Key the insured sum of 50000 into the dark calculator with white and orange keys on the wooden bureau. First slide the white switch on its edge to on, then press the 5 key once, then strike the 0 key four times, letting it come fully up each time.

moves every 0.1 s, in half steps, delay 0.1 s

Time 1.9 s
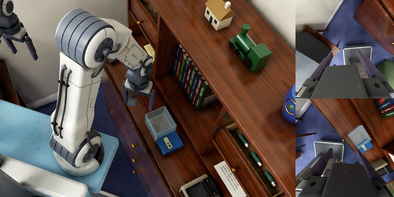C560 R502733378500600500595500468080e476609345 L391733431500600500595500468080e380612387

hold
R493504514502502500500
R482508533504504498500
R468516562506508496500
R454522589508512495500
R445528607510514495500
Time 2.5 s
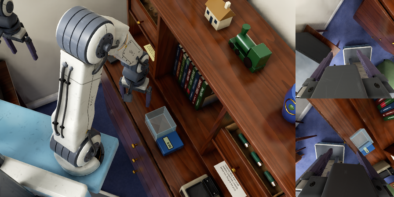C560 R498735384501600502594499465080e476609348 L391733431500600500595500468080e380612387

R440532612510516495500
R440534612510516495500
R442536614512516495500
R442538614512516495500
R440540612512516495500
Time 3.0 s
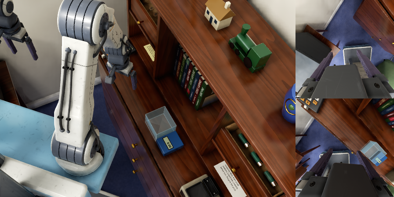C560 R485743411507599509588498453080e471617367 L391733431500600500595500468080e380612387

R440542612512516495500
R442544610512516495500
R445548609512514495500
R445550607512514495500
R445554607512516495500
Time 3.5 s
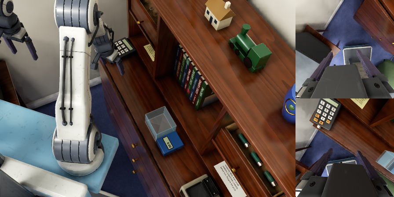C560 R474752432513598515583498444080e465626381 L391733431500600500595500468080e380612387

R445556605512516495500
R451558597512514495500
R456554583510512495500
R467546566508510497500
R477534549506508496500
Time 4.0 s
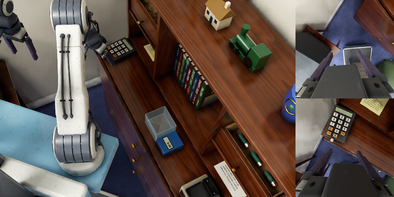C560 R464764453519596521577499436080e456643394 L391733431500600500595500468080e380612387

R486522531
R491512517504502498500
R495506508502502500500
hold
hold
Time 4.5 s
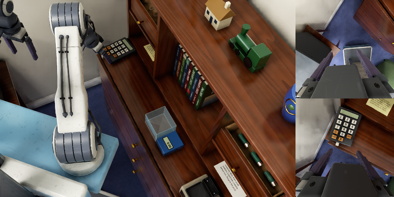C560 R461768459521595523574500433080e453650398 L391733431500600500595500468080e380612387

hold
R507520517
R510538529
R512550529
R507546518
R504538506
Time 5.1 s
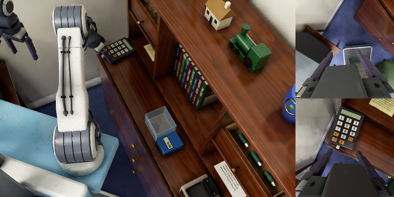C560 R463773462521595523574500433080e453656401 L391733431500600500595500468080e380612387

R502532502502500500490
R500522500
R500514500500498500481
R502508498500496500500
R504504494500494500489
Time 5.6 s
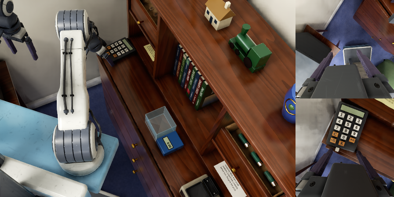C560 R463779463521595523574500433066e454661403 L391733431500600500595500468080e380612387

R507500490500490500500
R507498490500488500500
R505500492500490500500
R502500496
hold
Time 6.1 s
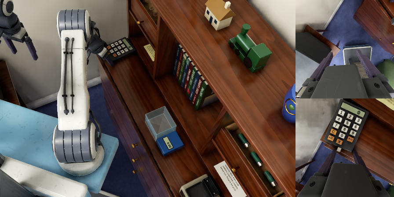C560 R464780461519595525579500439055e455660402 L391733431500600500595500468080e380612387

R500498500500500500496
hold
R500500500500500500512
hold
hold
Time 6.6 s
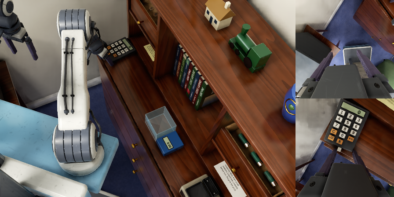C560 R464780461519595525579500439063e455660402 L391733431500600500595500468080e380612387

hold
R500496500
R500484500
R502470502
R507458509504506500500
R517456519508512503460
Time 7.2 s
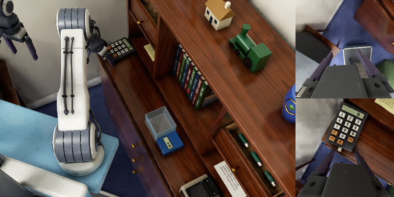C560 R464777462519595525579500439064e455658402 L391733431500600500595500468080e380612387

R531458540512518505460
R544468559514522505460
R553482572516524505469
R553498574516524507500
R548510563514522507500
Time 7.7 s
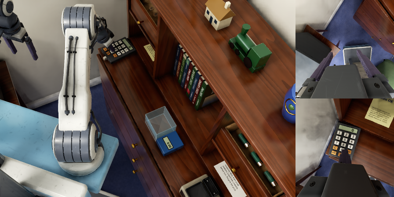C560 R472770472520593531569509429000e459657401 L391733431500600500595500468080e380612387

R537514551514520505500
R522512530
R511508515506506500500
hold
hold
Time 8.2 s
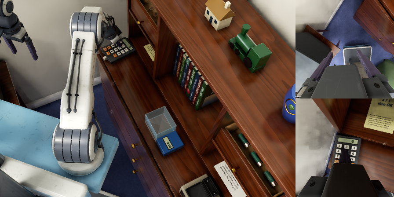C560 R478772480521591535561516422000e463664404 L391733431500600500595500468080e380612387

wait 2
R502502502
R504508504
R504514504
R502516502
R500516500
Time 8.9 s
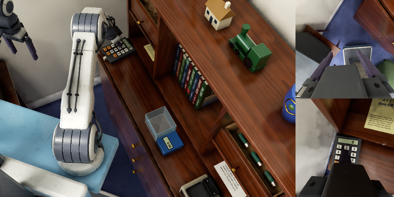C560 R479773481521591535561516422000e463666404 L391733431500600500595500468080e380612387

R500514500
R500512500
R500506500
R500492500
R496478498
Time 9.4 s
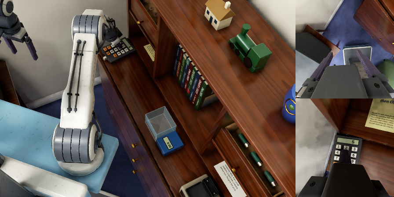C560 R479776481521591535561516422000e463667405 L391733431500600500595500468080e380612387

R483472489
R467478478
R456492469
R456504469
R467514478
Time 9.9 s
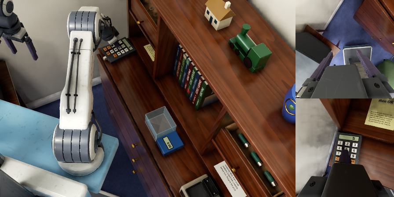C560 R475772478521591535561516422000e461662403 L391733431500600500595500468080e380612387

R483520487
R494520494
R498516498
R500512502
R500506502
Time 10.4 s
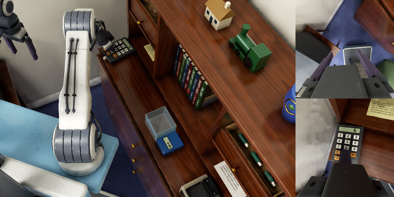C560 R470775475521591535561516422000e458663403 L391733431500600500595500468080e380612387

R500492500
R500480500
R500486500
R500500500
R500514498
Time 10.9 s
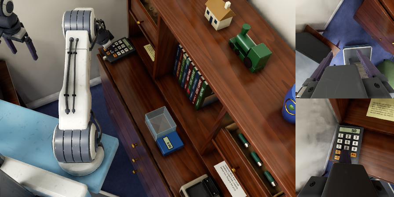C560 R470774475521591535561516422000e458661403 L391733431500600500595500468080e380612387

R500516500
R500512500
R500506500
R500492500
R500480500
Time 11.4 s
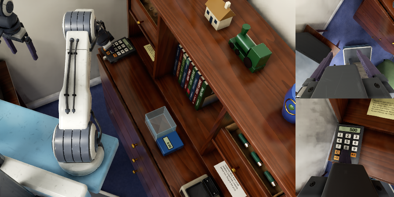C560 R470776475521591535561516422000e458663403 L391733431500600500595500468080e380611387

R500484500
R500500500
R502514500
R500516500
R500512500
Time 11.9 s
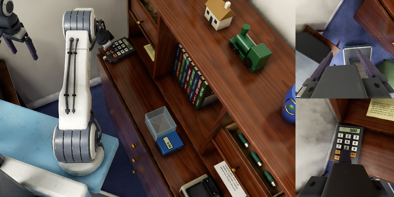C560 R470775475521591535561516422000e458662403 L391733431500600500595500468080e380612387

R500506500
R500492500
R500480500
R500486500
R500500500
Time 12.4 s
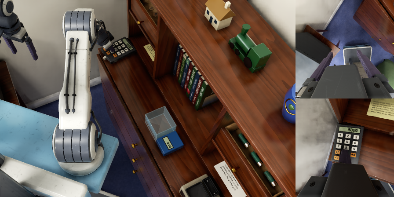C560 R470774475521591535561516422000e458661403 L391733431500600500595500468080e380612387

R500514500
R500516500
R500512500
R500506500
R500492500
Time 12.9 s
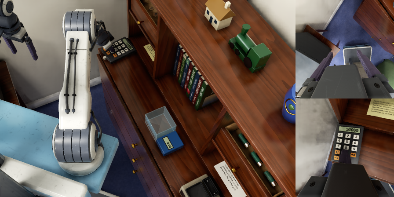C560 R470776475521591535561516422000e458663403 L391733431500600500595500468080e380612387

R500478500
R500476500
hold
hold
hold
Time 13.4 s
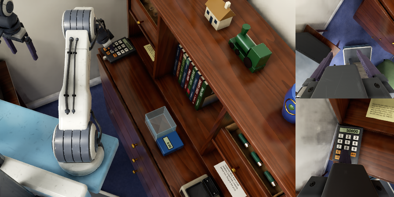C560 R470773475521591535561516422000e458661403 L391733431500600500595500468080e380612387

R496474498
R488448493500500500540
R477416484500500500540
R468404476500500500540
R462400473500500500540
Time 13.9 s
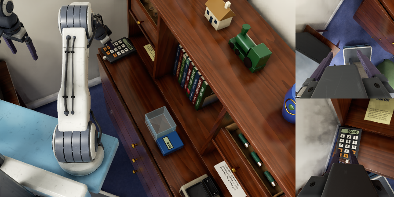C560 R468763473521591535561516422039e457655400 L391733431500600500595500468080e380612387

R462408471500500500540
R469430478
R477454482
R487476491
R494490496
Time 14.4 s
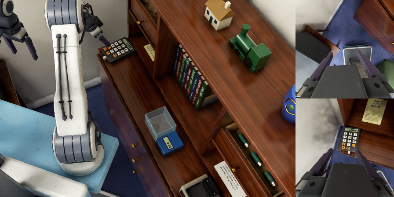C560 R461747469521591536561516423080e453640392 L391733431500600500595500468080e380612387

hold
hold
hold
hold
hold
